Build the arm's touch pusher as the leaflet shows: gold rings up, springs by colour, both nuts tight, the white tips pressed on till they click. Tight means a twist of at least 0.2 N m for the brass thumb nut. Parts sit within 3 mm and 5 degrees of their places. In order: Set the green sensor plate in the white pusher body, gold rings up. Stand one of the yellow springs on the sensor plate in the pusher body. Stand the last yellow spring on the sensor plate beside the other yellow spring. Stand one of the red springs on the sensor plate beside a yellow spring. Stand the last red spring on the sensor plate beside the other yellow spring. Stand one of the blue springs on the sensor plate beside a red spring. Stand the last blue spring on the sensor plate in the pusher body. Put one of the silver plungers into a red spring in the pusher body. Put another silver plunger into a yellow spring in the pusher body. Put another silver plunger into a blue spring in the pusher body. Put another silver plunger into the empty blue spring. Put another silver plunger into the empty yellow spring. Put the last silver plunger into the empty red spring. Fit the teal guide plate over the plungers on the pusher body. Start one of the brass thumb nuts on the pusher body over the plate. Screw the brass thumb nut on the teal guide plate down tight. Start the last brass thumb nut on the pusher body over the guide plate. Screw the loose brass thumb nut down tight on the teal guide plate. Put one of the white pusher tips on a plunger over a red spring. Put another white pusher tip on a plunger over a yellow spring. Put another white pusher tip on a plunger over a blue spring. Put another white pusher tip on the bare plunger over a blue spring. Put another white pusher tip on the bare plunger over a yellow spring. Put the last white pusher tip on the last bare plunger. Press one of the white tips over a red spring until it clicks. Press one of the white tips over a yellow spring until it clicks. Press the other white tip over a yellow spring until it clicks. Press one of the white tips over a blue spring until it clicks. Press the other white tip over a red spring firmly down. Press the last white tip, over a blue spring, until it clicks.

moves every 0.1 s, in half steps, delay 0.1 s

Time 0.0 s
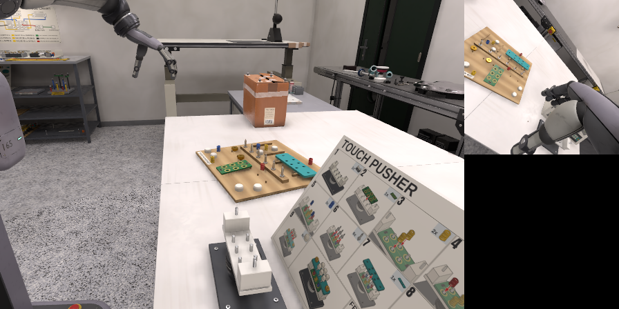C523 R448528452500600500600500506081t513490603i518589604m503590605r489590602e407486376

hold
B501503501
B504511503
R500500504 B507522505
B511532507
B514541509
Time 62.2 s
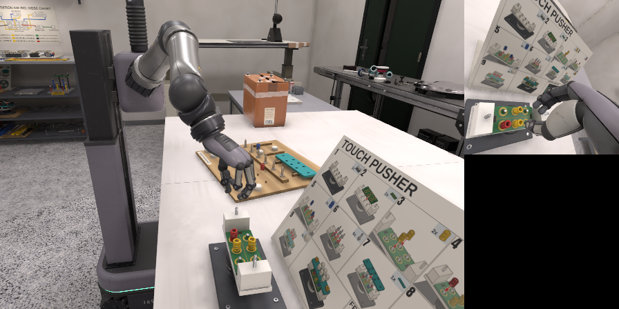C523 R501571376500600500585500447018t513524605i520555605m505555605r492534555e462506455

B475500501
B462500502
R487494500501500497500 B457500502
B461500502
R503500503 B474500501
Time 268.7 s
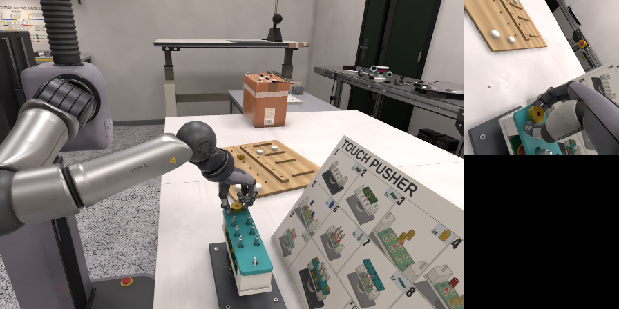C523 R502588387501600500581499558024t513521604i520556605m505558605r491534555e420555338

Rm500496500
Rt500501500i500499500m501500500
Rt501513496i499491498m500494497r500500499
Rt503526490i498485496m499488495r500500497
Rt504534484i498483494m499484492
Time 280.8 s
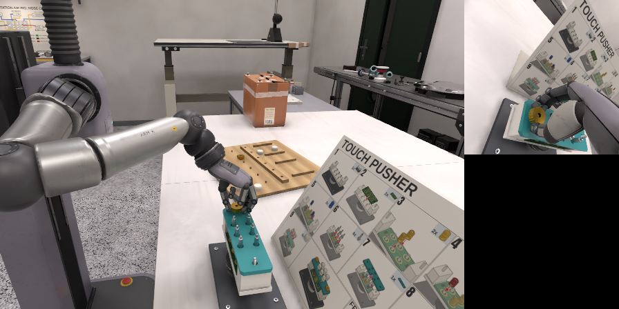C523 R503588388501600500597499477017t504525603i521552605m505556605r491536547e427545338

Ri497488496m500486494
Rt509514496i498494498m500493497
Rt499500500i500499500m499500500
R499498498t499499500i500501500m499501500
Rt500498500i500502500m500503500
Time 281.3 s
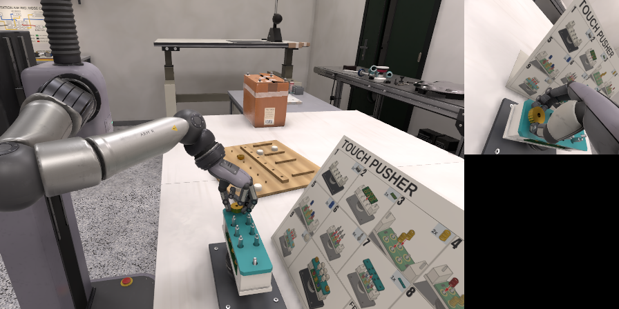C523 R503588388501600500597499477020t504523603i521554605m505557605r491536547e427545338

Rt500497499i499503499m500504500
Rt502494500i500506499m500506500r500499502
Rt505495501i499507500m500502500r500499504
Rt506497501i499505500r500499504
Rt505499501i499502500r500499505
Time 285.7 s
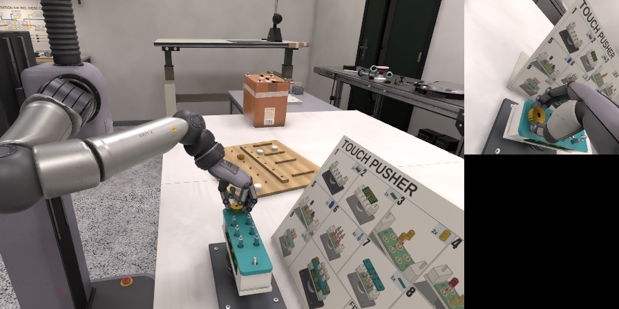C523 R502588388501600501597499478017t506525603i521552605m507557605r491536547e426546338

Rt516523492
Rt516522492m498487495
Rt508512497i498495498m499493497
Rt499501500i500499500m501500500
Rt499499500i500501500m501502500
R499500498t500498500i500503500m500503500
Rt500497500i500503500m500504500
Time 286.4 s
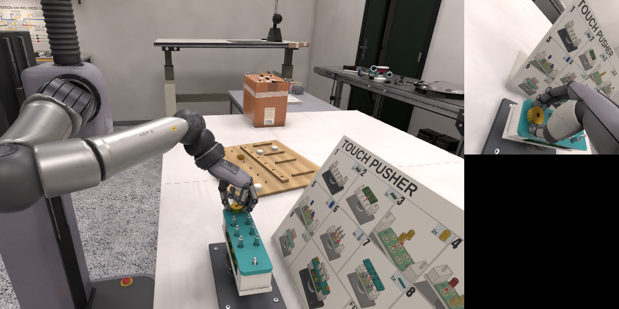C523 R503588387501600501597499477022t506522604i522555605m507559605r491536547e426546338

Rt502494500i500506500m500505500r500499502
Rt504495500i499506500m499502500r500499504
Rt505497501i498504500r500500505
Rt504499501r500499505
Rt503500500r500499504
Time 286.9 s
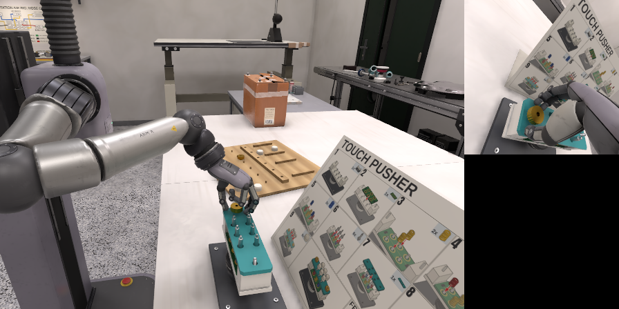C523 R502588387501600500597499477033t510516604i520561605m506562605r491535552e426545338

Rr500499503
hold
R501490502t501500500
R501476502r500500501
R501460515500498500500
R501450538501492502500
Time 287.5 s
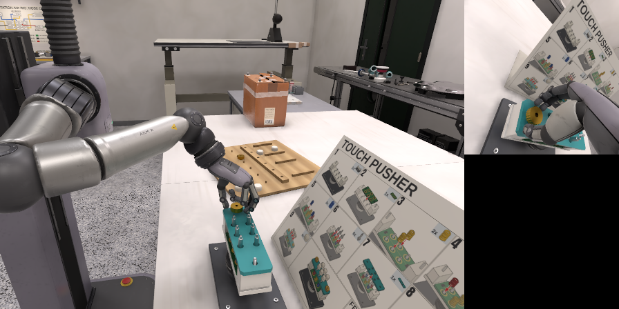C523 R503585388501600500597499477032t512517604i520561605m506562605r491534555e427544338

R503460569500482500500
R505484600498474501500
R506506621500468500500
R505518630500466500500
R506522631500466500500
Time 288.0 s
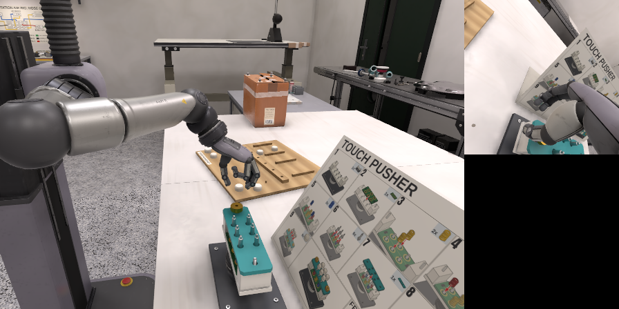C523 R503580406501600500600499494032t512517604i520561605m506562605r491534556e442523345

R504522632500466500500
R504522632503466501500
R504522632503466501500
R506522631502466499500
R506520633502466499500
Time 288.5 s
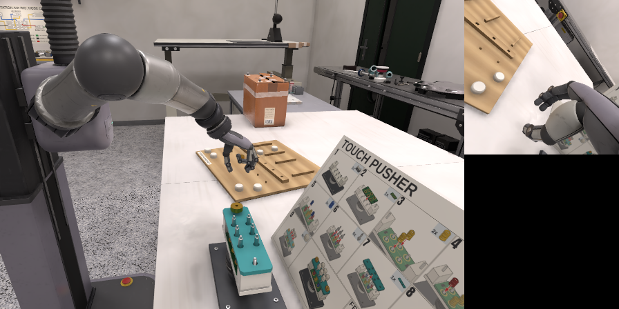C523 R504586435500600499598500520032t512517604i520561605m506562605r491534556e461511367

R504520634502464499500e560502600
R504520632502464499500
R506520631502466499500
R506520631502466499500
R506520631502466499500
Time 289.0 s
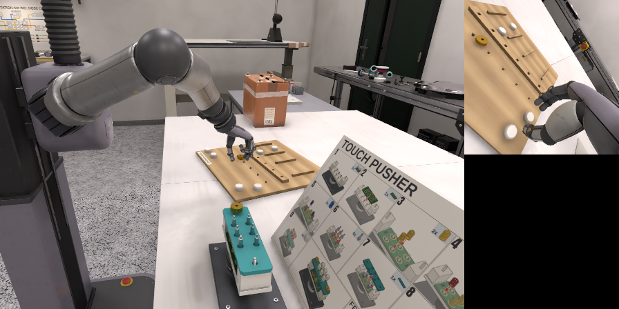C523 R506590464500600500589500545032t512517604i520561605m506562605r491534556e472512391

R506520631502466499500e527530601
R508520631501466497500e520536599
R508520631501466497500e512538602
R506518627501466497500e507544599
R507518623502468499500e501550595
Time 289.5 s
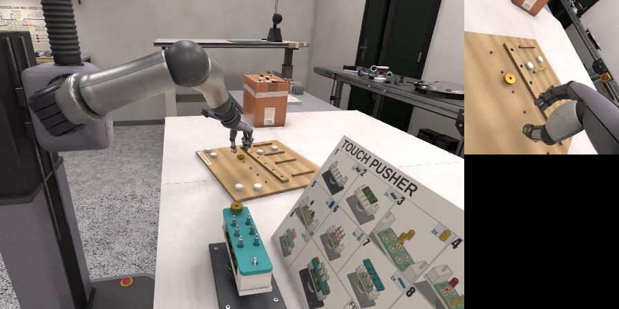C523 R507596494500600500574500567032t512517604i520561605m506562605r491534556e476519414

R506522602502474499500e498552579
R505530570502482499500e497548558
R503528539501490497500e497534535
R501518516
hold
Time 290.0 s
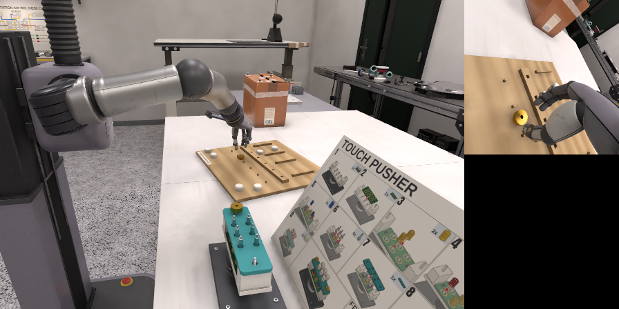C523 R507601512500600500563500578032t512517604i520561605m506562605r491534556e475528427

hold
hold
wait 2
R499498498
hold
hold
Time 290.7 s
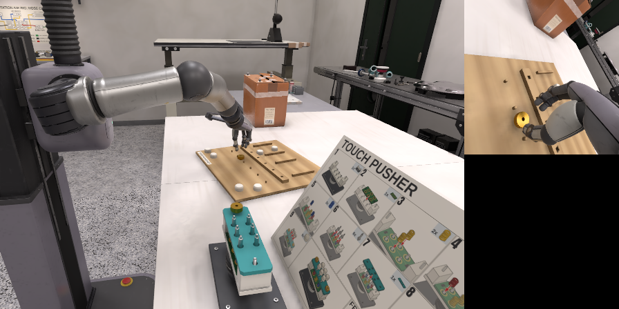C523 R508602512501600500563499578032t512517604i520561605m506562605r491534556e475528426

hold
R500520500500498500500t500498500i500502500m500502500
R503542501
R503554501
R501550502
R498532501500500500500
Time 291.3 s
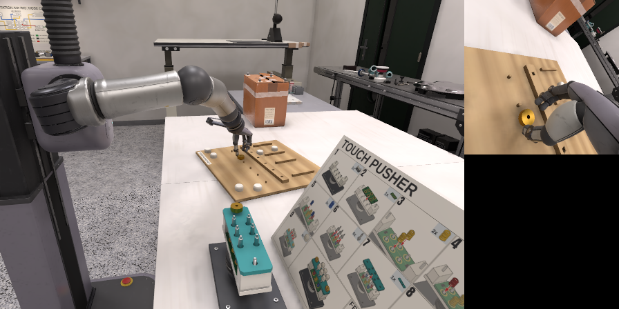C523 R508609512500600500562500578036t512515604i520563605m506564605r491534556e475533428

hold
hold
hold
Rt500504500i500496500m500495500
Rt500505500i500495500
Rm500495500
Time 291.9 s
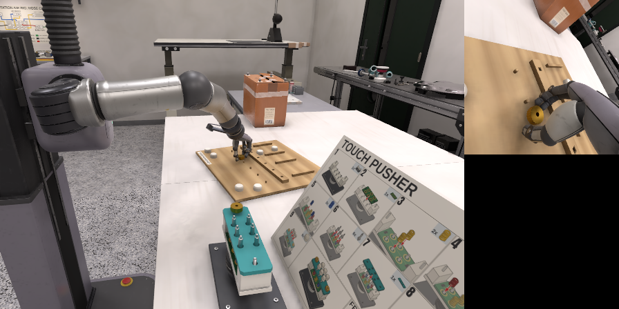C523 R508612512500600500562500578032t512517604i520561605m506562605r491534556e475534429

Rt500504500i500495500m500495500
Rt500503500i500495500m500495500
Rt500503500i500495500m500494500
Rt500499500i500499500m500499500
Rt501505499i499498499m499498498r500500499
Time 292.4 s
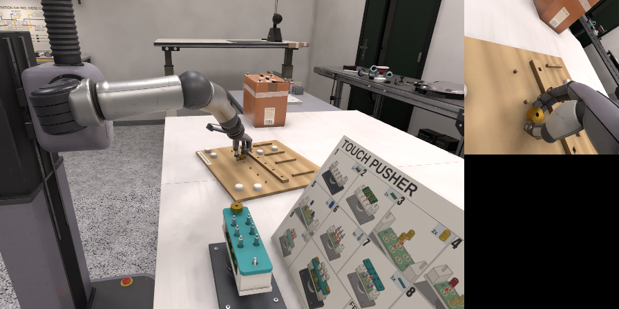C523 R508612512500600500562500578022t512520604i520555605m506555606r491534556e475534429

Rt501511498i499496499m499496498r500500497
Rt501515496i499494498m500494497
R498496501m500494498
R500482500i499493498m500493498r500500498
R499466496r500500498e504486486
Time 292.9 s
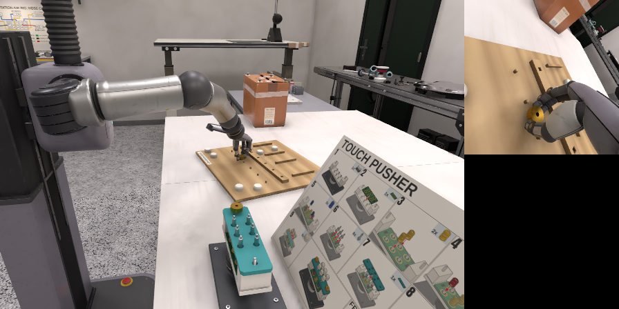C523 R508612512500600500562500578020t513523604i520555605m505555605r491534553e475533429

R498444482500496500500r500500498
R499430460500492500500r500500498
R500430428500486500500
R499442401500482500500r500501498
R498452384500478500500e504466378
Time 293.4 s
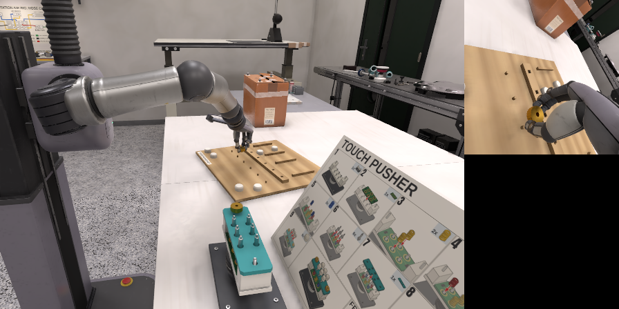C523 R509599503501600500557499582020t513523604i520555605m505555605r491534550e477524415

R498456378499478503500e496480368
R497456376499478503500r500501498e487490367
R498458378498476501500e478498370
R498458378500476500500e468506373
R498458378500476500500e462514380
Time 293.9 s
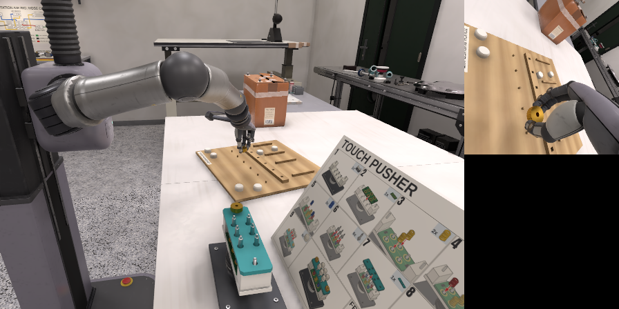C523 R509590476501600500543500590020t513523604i520555605m505555605r491536547e474521386

R498460378500478500500e457522388
R500462377498476501500
R499466375498476501500
R499466375499476503500
R498470374501476502500
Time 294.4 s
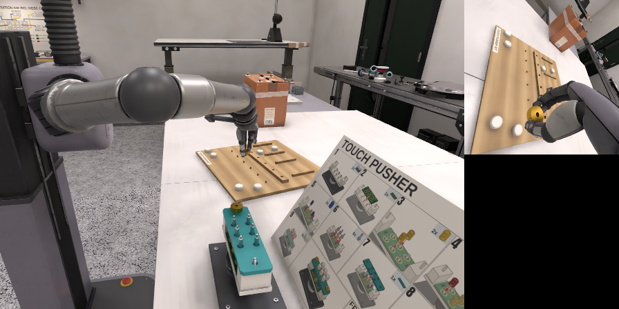C523 R509581448501600500526500597020t513523604i520555605m505555605r491536547e463526362

R498474374500476500500
R500478373498476501500
R500480373498476501500
R500484373498476501500t500513496
R499486371498476501500e458526466
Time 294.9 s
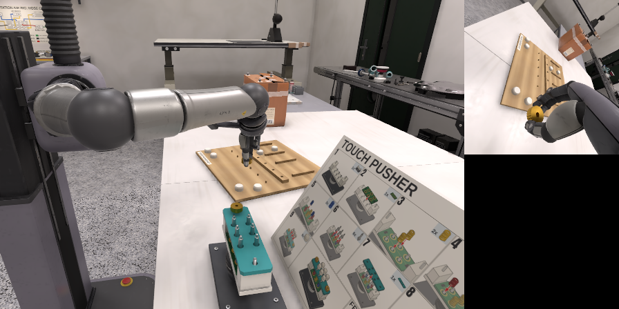C523 R509576419501600500508499600020t513523604i520555605m505555605r491536547e451530349

R499490371498476501500e465522474
R501494370499476503500
R499496371501476502500
R499498371500476500500
R499498371498476501500
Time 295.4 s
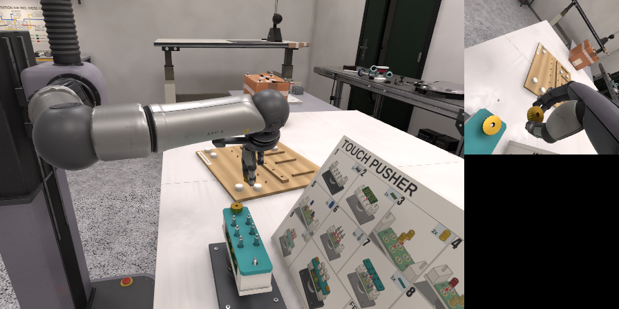C523 R510574390500600501489499599020t512523604i520555605m505555605r491536547e444534345

R499500371498476501500
R499500371498476501500
R499502371498476501500
R501514381498478501500
R500528398498480501500
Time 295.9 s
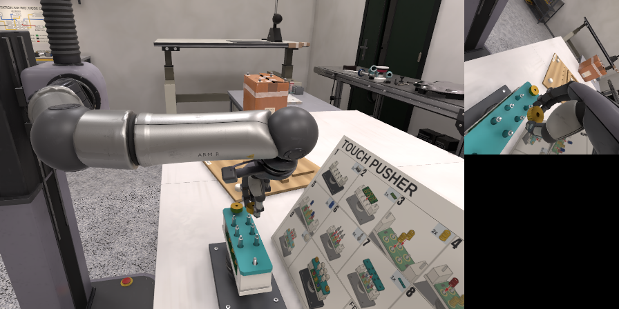C523 R510574361501600501471499596020t512523604i520555605m505555605r491536547e447533347

R499542430498486501500
R499546460
R498534484
R499516496
hold
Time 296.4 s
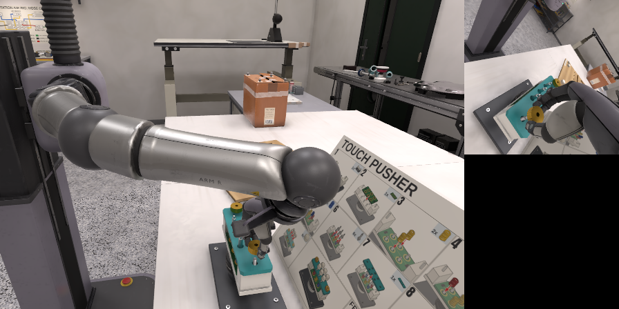C523 R510583349500600501464499593020t512523604i520555605m505555605r491536547e452535350

hold
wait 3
R497498503
hold
hold
R499498503
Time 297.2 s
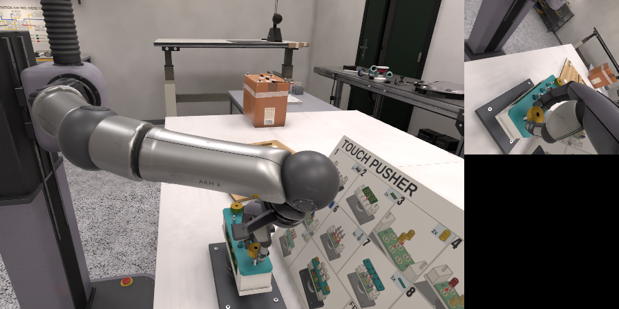C523 R510583349500600501464500593020t512523604i520555605m505555605r491536547e451535349

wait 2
R499506503
R499514503
R499518503
R499518503
R499512503
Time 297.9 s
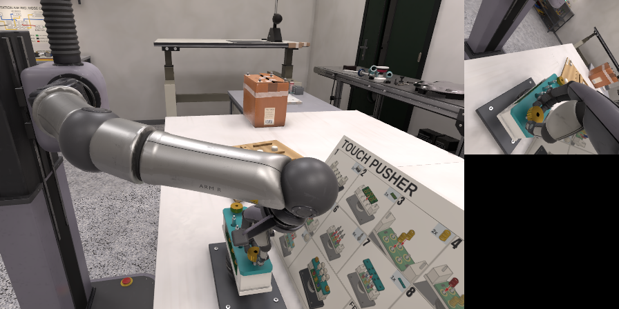C523 R510586349500600501464500593020t512523604i520555605m505555605r491536547e451536349

hold
hold
R499500503500524500500
R499500503500552500500
R499500503500586500500
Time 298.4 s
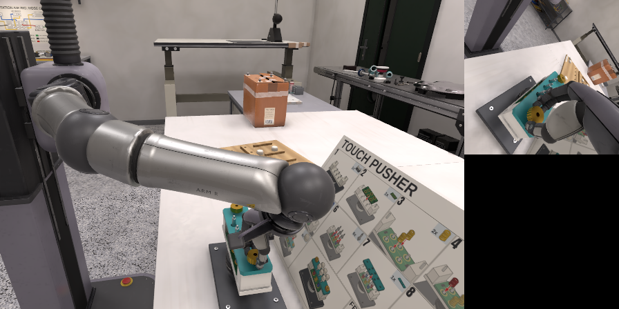C523 R510587349500600500476500597020t512522604i520554605m505554605r491536547e448536347

R498500501500610500500
R498502501500624500500
R499502503502630499500t503513497m500493497
R499500503502632499500
R501500502502630499500e402528481
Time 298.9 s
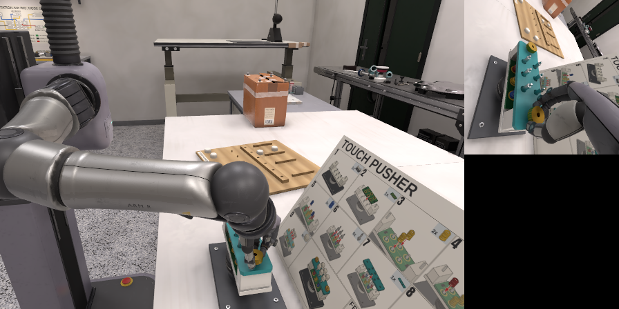C523 R510587349500600499562501578020t511522604i520554605m505555605r491536547e424542337

R498500501502626499500
R498500501501622497500
R499500503501620497500
R499500503501620497500
R499500503500622500500
